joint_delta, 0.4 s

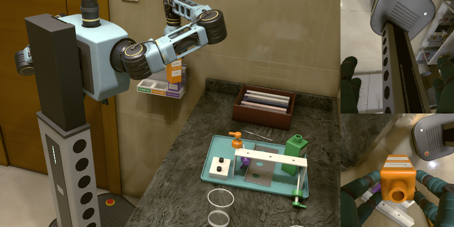R joints 111 27 -95 104 -71 91 95, 411 -50 1036, 0 -2 -100, -95 32 -1, 45, tips 19 -29 130, 19 32 131, -19 32 131, -19 -30 131. L joints -41 40 10 137 -112 106 -31, 156 228 790, -41 -39 -83, 54 -83 12, 112, tips 19 66 131, 19 -66 131, -19 -66 131, -19 66 131. Torso joints 669. Base. Camera -650 -1152 1644, 59 63 -51, 73 -68 1

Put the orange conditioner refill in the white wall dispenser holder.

R454269432316486399919485t500521493i500466488m500467488r500532488 L500500501500501500500500 B500500500
